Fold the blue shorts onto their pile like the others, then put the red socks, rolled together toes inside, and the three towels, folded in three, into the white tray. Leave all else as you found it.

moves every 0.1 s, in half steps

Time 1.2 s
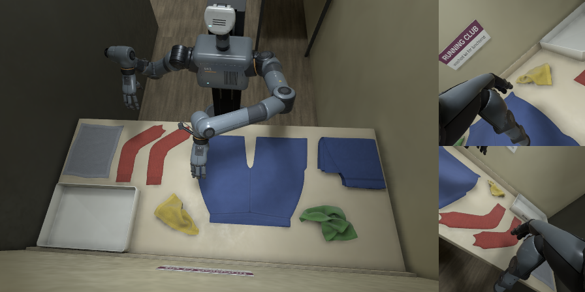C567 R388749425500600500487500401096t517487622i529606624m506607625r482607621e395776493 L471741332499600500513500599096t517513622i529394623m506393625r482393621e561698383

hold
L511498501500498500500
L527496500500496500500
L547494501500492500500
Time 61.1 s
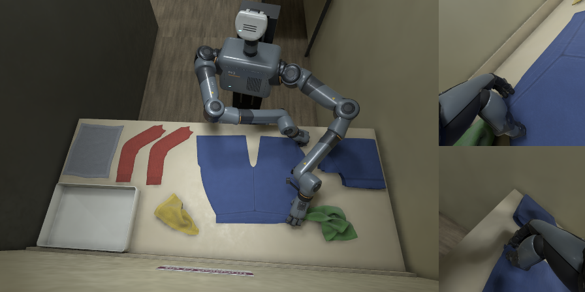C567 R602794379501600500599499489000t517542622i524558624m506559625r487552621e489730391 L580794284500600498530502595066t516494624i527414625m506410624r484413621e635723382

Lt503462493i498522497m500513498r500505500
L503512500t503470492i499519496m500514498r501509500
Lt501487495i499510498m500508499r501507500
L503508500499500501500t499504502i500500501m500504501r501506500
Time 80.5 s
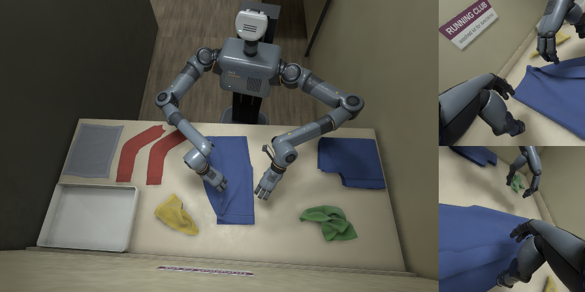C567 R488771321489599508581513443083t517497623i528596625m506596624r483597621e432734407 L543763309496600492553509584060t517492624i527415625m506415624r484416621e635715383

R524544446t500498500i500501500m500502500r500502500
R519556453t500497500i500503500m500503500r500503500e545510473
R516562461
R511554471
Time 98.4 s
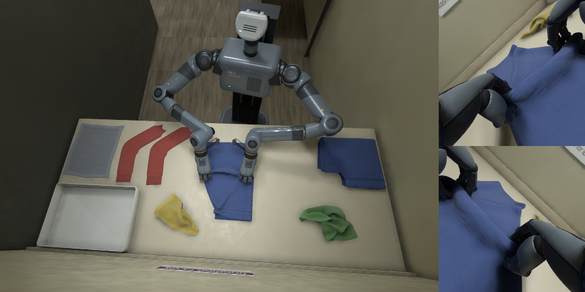C567 R477794336500600498509498400025t518529622i526569624m506572624r485571621e419756433 L524794334499600498520502598011t519457617i525432623m506427623r485424621e620734372

Rt499482502i501512501m500510501r499512500 Lt499507504i500503500r501510500
R497510500t499483502i501511501m500509501 Lt499509504r501507500
Rt499486501i501509500m500506500 L503512500t499508503i500501500m500503500r500505500
Rt500488500m500504500 Lt499507503i500500501m500502501
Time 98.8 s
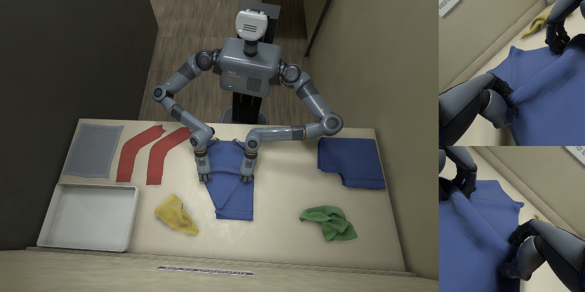C567 R476794336500600498509498400052t517513623i527582624m506582624r484581621e418756433 L524794334499600498520503598016t518464621i525434623m506430624r486433621e620734372

Rt500491500i500504500 Lt499507502i500499501r500502500
Rt500501500i500501500r500496500 Lt499507502i500498501m500500501
Rt500512500i500495500m500498500 Lt499511502i501494501m500497501r500495500
Rt501525497i499488499m500494499 L501512501t499516502i501490501m500493501r499489500
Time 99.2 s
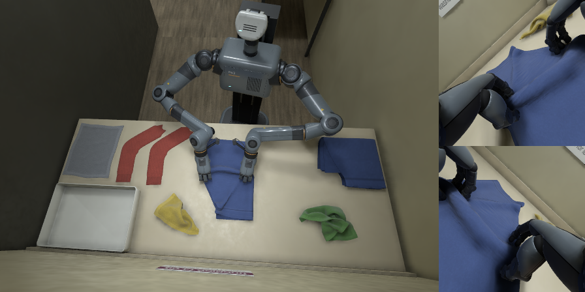C567 R476794337500600499509499400051t516514623i527581624m506582624r485578621e419756433 L525794334499600498520503598024t517470623i525432624m506429624r486432621e620734372

Rt503536492i499481498m500490499 Lt500517501i501489500m500492500r499489500
Rt503531491i499483497m500490499r500497500 Lt500515500i501490500m500493500r499492500
Rt501514496i499489498m500493499r501493500 L501512499t500512500i501492500m500495500
Rt500498502i500495500m500496500r501491500 L503510500t500510500i501494500m500496500
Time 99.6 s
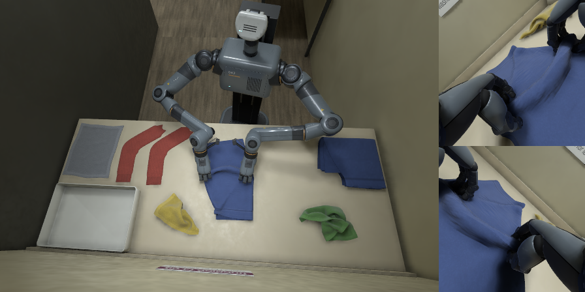C567 R476795336500600498509498400010t518543617i525567623m506571623r485573621e419756433 L524794334499600498520502598046t517485623i526422624m506421624r485422621e620734372

R499510501t499492504i500499501m500498501 Li500495501
Rt499492504r500495500
R499512501t499493503r500497500 Lt500502501m500498501r500501500
Rt499494502i500500501m500499501r500497500 Lt500493500i500502500m500501500r500504500
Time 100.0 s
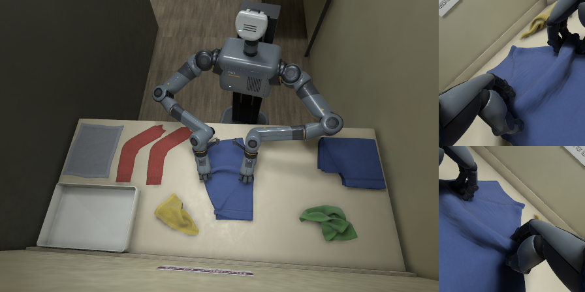C567 R476794336500600497509498400016t517536621i525567624m506570624r486566621e419756433 L525793334499600498520502598052t517488623i527420625m506419624r485422621e620734372

Ri500501501 Lt501486499i500506499m500503500
Rt500495502r500498500 Lt501479497i499510498m500506499
Rm500499500 Li499509499r500502500
Rt500495501 Lt501488498i499508499m500505500r500503500
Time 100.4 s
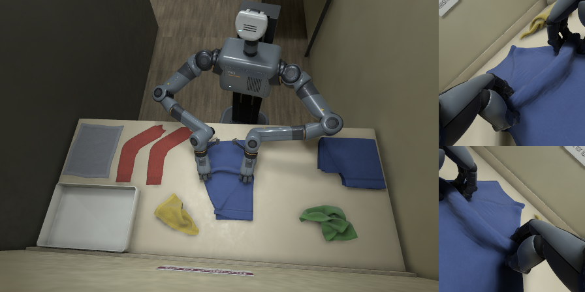C567 R476794336500600498509498400018t517534622i525567624m506570624r486564621e419756433 L525794334499600498520502598027t517470621i526428624m506424623r485426621e620734372

Rt500491501i500504500m500502500r500505500 L501510499t500497500i500505500m500504500r500505500
Rt499486501i501508500m500505500r499510500 Lt500502501i500503500r500505500
R497512500t499485501i501509500m500506500r499511500 L503512500501500499500t500504502m500502501r500504500
Rt499485502i501508501m500505501 Lt500504502i500501501r500503500
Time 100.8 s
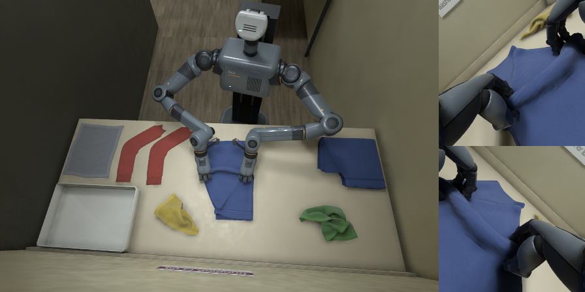C567 R476794336500600498509498400033t517524623i526573624m506575624r485574621e419756433 L524794334499600497520503598024t517469622i526430624m506427624r485431621e620734372

R499512501t500487501i501506501m500504501 Lt500504502
Rt500489501 Lm500501500r500502500
Rt500490500i500503500 Li500501500m500502500r500503500
hold
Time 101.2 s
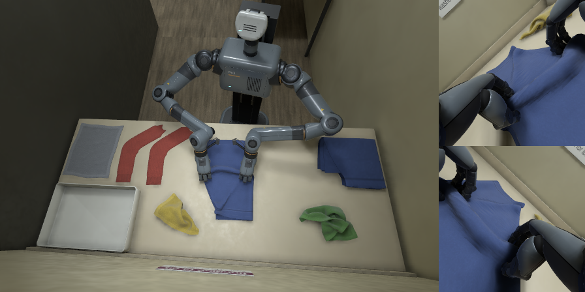C567 R476794336500600498509498400045t517516623i526577625m506577625r485576621e419756433 L524793334499600497520503598025t517470623i526431625m506428624r486434621e620734372

L503512500m500502500
Rt500497500r500499500
Rt500506500i500497500m500499500r500495500 Lt499503500
Rt501514499i499493499m500497499
Rt502524496i499488498m500494498 Lt499500500i500503500m500503500
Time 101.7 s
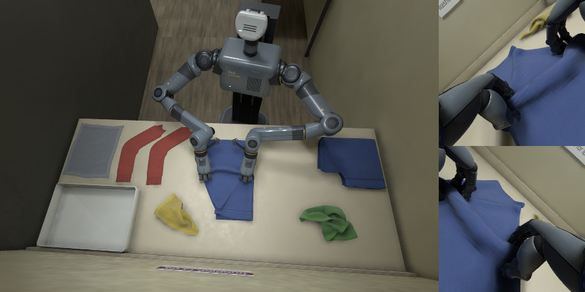C567 R476794336500600498509498400041t517518623i526575624m506576624r485572621e419756433 L524793334499600497520503598025t517471623i526431625m506428624r486435621e620734372

R497512500t503533491i499482496m500490498r500498500 Lt500493499i500506499m500504500
R497510500t502524493m500491499r500497500 Lt501486496i499510498m500506499
Rt501508498i499492499r500494500 Lt502484495i499510497m500506498r500501500
Rt500501501i500495500 L503510503t502485495i499510497m500507498r500502500
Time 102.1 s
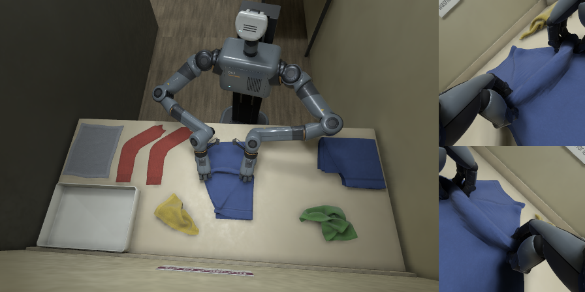C567 R476795336500600498509498400008t518541619i525564623m506567623r486568621e419756433 L524794334499600498520503598012t517462620i525436624m506432624r486436621e620734372

R497510500t500494503i500500501m500499501r500499500 Lt501491497m500505499r500502500
Rt499486504i500505501m500503501r500504500 L503508500t501494498i499507498r500502500
Rt499484503i501507501m500504501r500505500 Lt501496499i500506499m500502500r500502500
Rt499484503i501508502m500504502 L501510499t500499500i500505499m500501500r500502500
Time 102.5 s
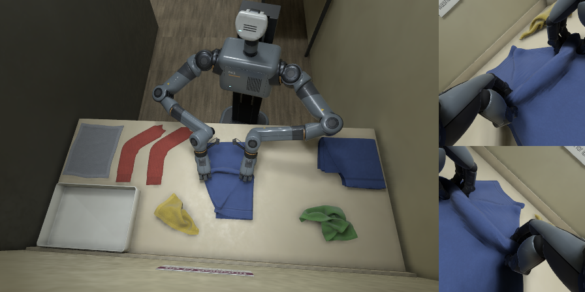C567 R476794336500600498509498400019t518532622i525566624m506569624r485569621e419756433 L525794334499600498520502598008t518460620i525437624m506435623r486437621e620734372

Rt499486502i501507501m500503501 Lt500501501i500504500
Rt499488502i501506501 Lt500503502i500502500m500500501r500502500
R499512501t499490501m500502501 Lt500504502i500501500
Rt500500501i500501500m500500501r500496500 L503512500t500500501i500503499m500501500r500502500
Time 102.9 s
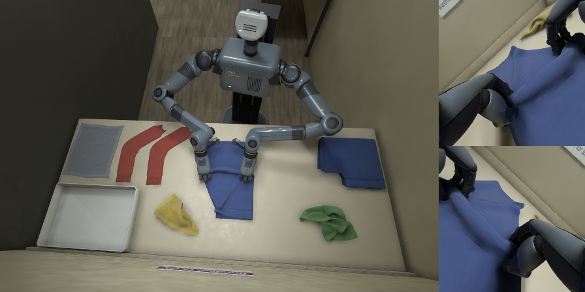C567 R476794336500600498509498400032t517523623i526571625m506571624r485571621e419756433 L524794334499600498520503598010t517463622i525437624m506436624r486439621e620734372

R497512500t501512498i500494499m500497499r500495500
Rt502522495i499488498m500494498 L503510500t500501500i500502500
R497510500t503527491i499485496m500492497 Lt500502500r500502499
Rt503526489i499485495m500491497r500498500 Lt500499500i500504500m500501500
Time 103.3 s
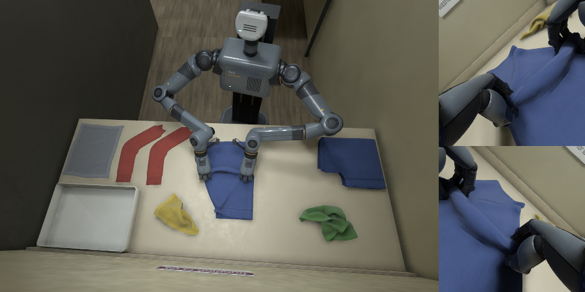C567 R476794336500600498509498400009t518540620i525563623m506566623r486566621e419756433 L524794334499600498520502598010t517463622i525437624m506436624r486440621e620734372

R497508500t502516493i499488496r500497500 Lt501493498i500506498m500503499
Rt501511496i499490498m500495500 Lt501489497i499508498
R497510500t501508497i499492498r500498500 Lt501491497m500503499r500501500
Rt501506499i499493499r500497500 Lt501493498i499507498
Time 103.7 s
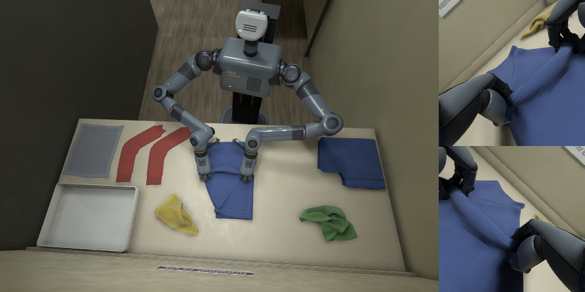C567 R476794336500600498509498400006t518541620i525563623m506564623r486563621e419756433 L524793334499600498520502598007t517461622i525438624m506437623r486441621e620734372

Rt500502500i500495499m500497500 L503510500t501495498i500506498m500502500
Rt501505499i499494499m500496500r500498500 Lt501490496i499509497m500504499
Rr500498500 Lt502487495i499511497
Rt501513495i499490497m500494498 Lt503479491i499515495m500507498r500501500
Rt502521491i499485495m500492497 Lt504474487i499518493m500508497
Rt503525488i499483493m500490496 Lt504473486i498519492m500509497r500502500
Rt504525487i499482493r500499500 Lt504473486i498520492
Rt504525487m500489496r500498500 Lt504473486
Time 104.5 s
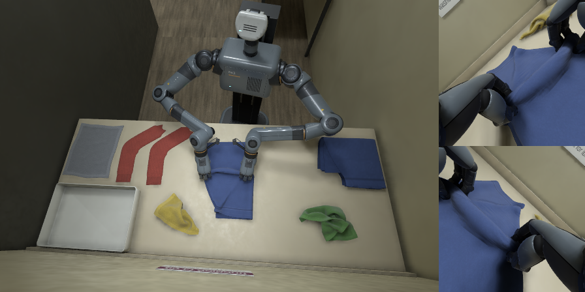C567 R477794336500600498509498400004t518542620i525562624m506563624r486559621e419756433 L525793334499600498520503598004t517459621i525439624m506439624r486442621e620734372

Lm500510496r500503500
Ri498481492 Lt504472486i498521491
Rt504525487
hold
hold
R497510500
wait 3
R497498500 L503500500
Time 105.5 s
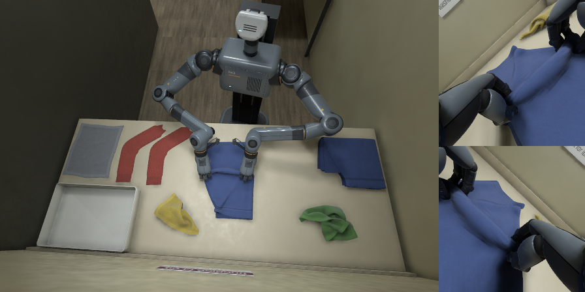C567 R477794336500600498509498400004t518542620i525562624m506563624r486558621e419756433 L525793334499600498520502598004t517459621i525439624m506439624r487442622e620734372

R497486503 L503486500
R497466500m500489496 L501466499m500511496
R497448500t504526487m500489496 L501448499
R499442501i498480493m500489496r500499500 L501442501t504472485r500502499
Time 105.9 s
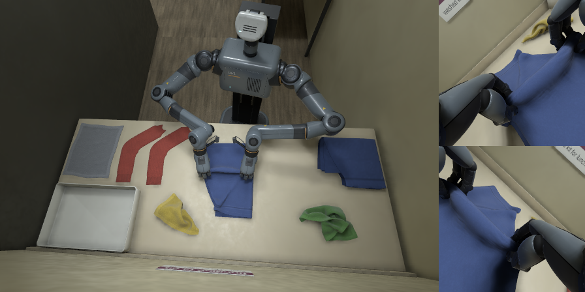C567 R476786336500600499509499400004t518542621i525562624m506563624r486558621e418753432 L525785334500600498520502598003t517459621i525440624m506439624r487443622e621731372

R499442501 L501442501r500503499
R500444500i498479492m500488495r500498499 L501444499499498499500e503470500
R500442500497500500500t504527486 L499444499497498500500e500468497
R497444500i498479491 L500446500497498500500t505471485i498521492
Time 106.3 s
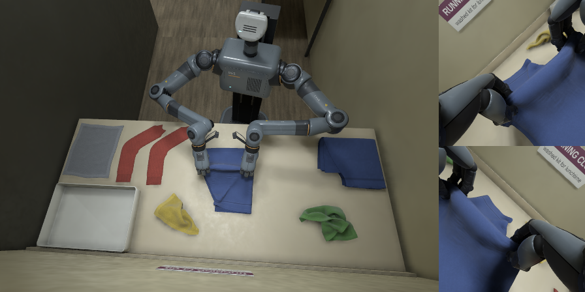C567 R476774336500600497509497400004t518542621i525562625m506562624r487557621e417749430 L525773334500600497519503598003t517459621i525440624m506439624r487444622e621725372

R497444500497498500500 L500444500497498500500
R499442499497498500500r500499500 L501444499496498501500i498521491
R499444499497500500500e496472493 L500444497496498501500t505470484m500511495r500503499
R499444499494500500500 L500444497497498500500i498521490
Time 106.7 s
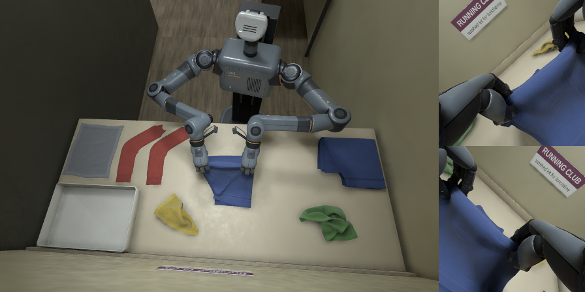C567 R476761336500600495509495401004t518542621i525562625m506562624r487557621e416744428 L525761333499600494517506598003t517459622i525441625m506439624r487444622e621720372

R499444499 L500444497497498500500
R497444497497498500500r500499500 L499444499497498500500
R497442497497498500500 L499444496497498500500i498521491
R497444497496500498500m500488495 L499444496496498501500
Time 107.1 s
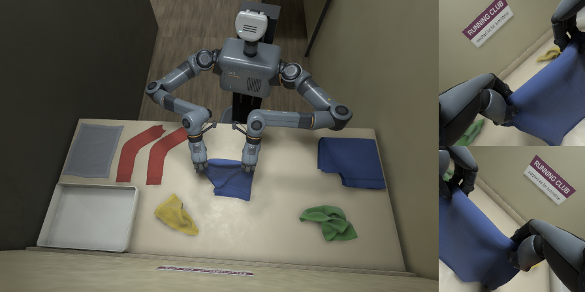C567 R476749335501600492510492401004t518542621i525562625m506562624r487556621e416739426 L524749332499600492516508598003t517459622i525441625m506439624r487444622e620716371

R497444497494500500500 L499444496494496500500
R497444497 L499446496e492470500
R497442497497498500500 L499446496497498500500e496472501
R499444496497498500500 L500444494496498501500
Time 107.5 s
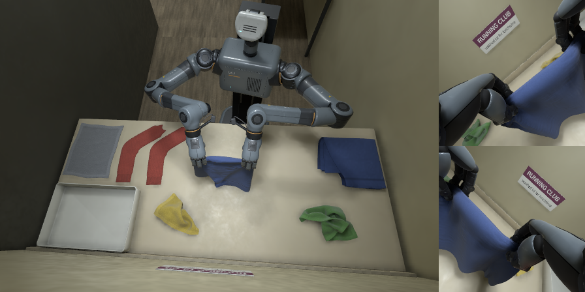C567 R475738334501599490511490401004t518542621i525562625m506562625r487556621e417734424 L524738331499599490514510598003t517459622i525441625m506439624r487444622e618710371

R499444496497500500500 L500446494
R497456497497500500500 L499456496497498500500
R497468497497500500500 L499468499
R497482500 L500484500
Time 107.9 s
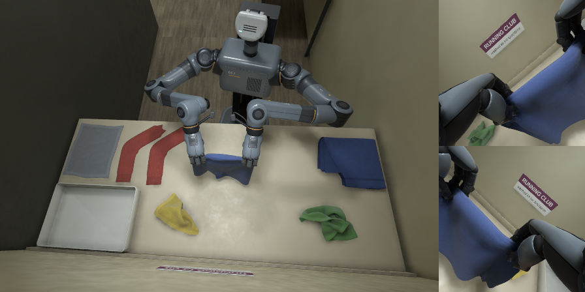C567 R475728333502599488511488401004t518542621i525562625m506562625r487556621e418730422 L523728331499599488513513598003t517459622i525441625m506439624r487444622e616707371

hold
hold
R500500500
hold
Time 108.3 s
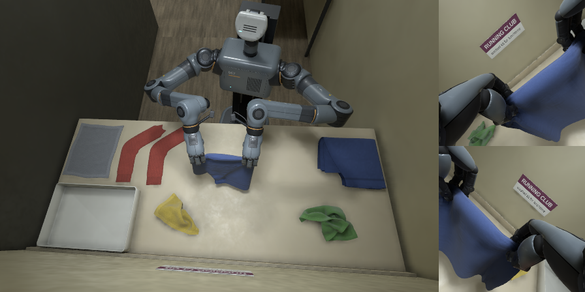C567 R475728333502599488511488401004t518542621i525562625m506562625r487556621e418730421 L524728330499599488513512598003t517459622i525441625m506439624r487444622e616707371

hold
hold
hold
hold
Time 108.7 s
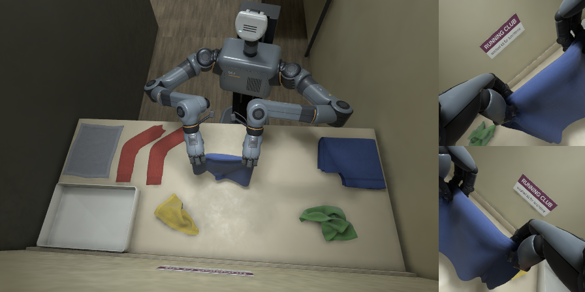C567 R475728333502599488511488401004t518542621i525562625m506562625r487556621e418730421 L524728330499599488513513598003t517459622i525441625m506439624r487444622e616707371

hold
hold
hold
hold
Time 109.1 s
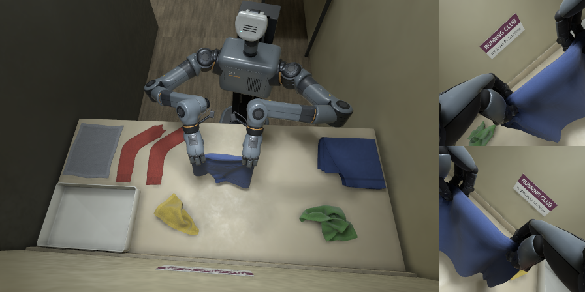C567 R475728333502599488511488401004t518542621i525562625m506562625r487556621e418730421 L524728330499599488513513598003t517459622i525441625m506439624r487444622e616707371

hold
hold
hold
hold
